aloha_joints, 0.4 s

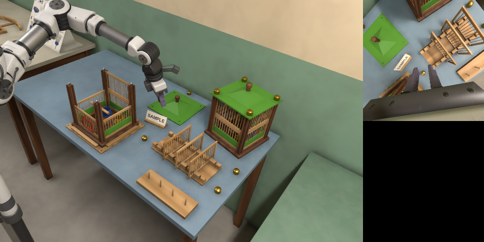R joints -24 109 100 104 85 67 -51, 733 -257 220, 22 -12 -97, -48 -88 0, 24. Torso joints 675. Base. Camera 13 -886 889, 63 46 -63, 63 -77 7
[-0.410, 1.905, 1.737, 1.808, 1.484, 1.175, -0.898, 0.22, 0.675, 0.000, 0.000, 0.000]

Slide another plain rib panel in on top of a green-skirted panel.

[-0.101, 1.848, 1.869, 1.597, 1.553, 1.222, -1.385, 0.22, 0.675, 0.000, 0.000, 0.000]
